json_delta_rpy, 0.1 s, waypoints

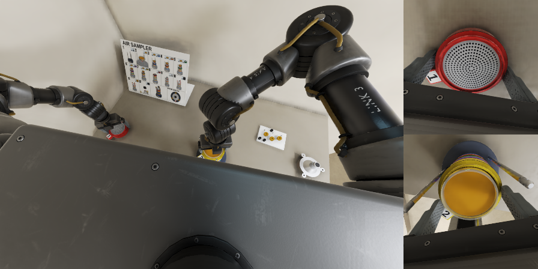R 289 -4 187, 0 0 -100, 29 -96 0, 98. L 354 575 18, 0 0 -100, 51 -86 0, 110. Base. Camera 108 12 750, 39 8 -92, 20 -98 0

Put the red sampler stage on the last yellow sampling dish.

{"right": {"position": {"x": 0.0, "y": 0.7, "z": -0.1}, "rotation": {"roll": 0.2, "pitch": 0.1, "yaw": -0.7}}, "left": {"position": {"x": 0.1, "y": -0.2, "z": 0.5}, "rotation": {"roll": 0.3, "pitch": -0.2, "yaw": -0.2}, "grip": 0.64}}
